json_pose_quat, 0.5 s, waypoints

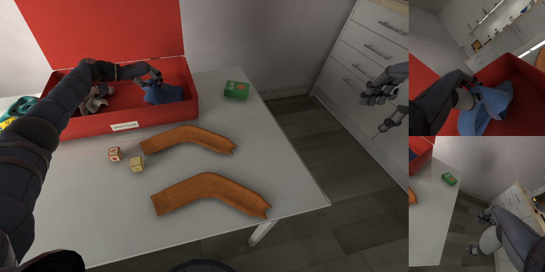R 483 -264 263, 0 0 -100, 100 10 0, 60, tips 15 9 125, 21 84 125, 4 84 125, -13 84 122, -28 87 109. L 702 325 82, 30 -46 -84, -46 70 -55, 0, tips 16 -47 121, 31 -58 125, 3 -61 126, -13 -52 121, -27 -54 109. Base. Head 12 50. Camera 126 16 534, 63 13 -77, 21 -98 0
{"right": {"position": [0.483, -0.264, 0.263], "rotation": [0.001, -0.671, -0.741, -0.001], "gripper": 0.060, "thumb": [0.015, 0.009, 0.125], "index": [0.021, 0.084, 0.125], "middle": [0.004, 0.084, 0.125], "ring": [-0.013, 0.084, 0.122], "little": [-0.028, 0.087, 0.109]}, "left": {"position": [0.702, 0.325, 0.082], "rotation": [0.082, -0.277, 0.917, -0.274], "gripper": 0.000, "thumb": [0.016, -0.047, 0.121], "index": [0.031, -0.058, 0.125], "middle": [0.003, -0.061, 0.126], "ring": [-0.013, -0.052, 0.121], "little": [-0.027, -0.054, 0.109]}, "base": [0.000, 0.000, 0.000], "head": [0.209, 0.873]}

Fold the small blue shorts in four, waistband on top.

{"right": {"middle": [0.004, 0.085, 0.125], "ring": [-0.013, 0.085, 0.122], "little": [-0.028, 0.086, 0.109]}, "left": {"position": [0.700, 0.329, 0.078], "rotation": [0.083, -0.277, 0.919, -0.269], "thumb": [0.021, -0.078, 0.101], "index": [0.020, -0.038, 0.116], "middle": [0.004, -0.046, 0.120]}}
